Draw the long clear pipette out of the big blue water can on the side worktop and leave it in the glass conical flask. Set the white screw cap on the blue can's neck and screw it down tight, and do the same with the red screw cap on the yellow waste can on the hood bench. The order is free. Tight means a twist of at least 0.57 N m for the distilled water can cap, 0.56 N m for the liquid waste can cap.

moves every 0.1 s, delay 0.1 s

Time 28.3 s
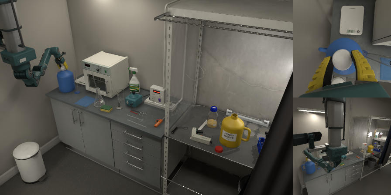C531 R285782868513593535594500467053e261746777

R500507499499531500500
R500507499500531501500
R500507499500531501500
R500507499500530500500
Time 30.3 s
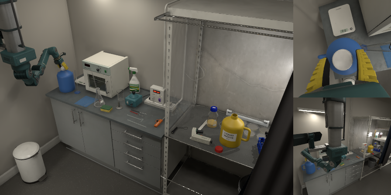C531 R285782868513593535594500466074e262747777

R498500501500449500500
R499499500500449500500
R499500499499449500500
R499501499500450500500
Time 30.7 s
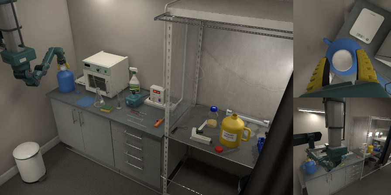C531 R284782868485593534591500541074e270742780

R499500500500452500500
R500500499500460500500
R500499500500470500460
R500500499500484500460
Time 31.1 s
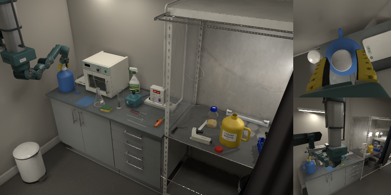C531 R284783868467593518548500588074e275728788

R500499499500495500460
R500501499
hold
hold
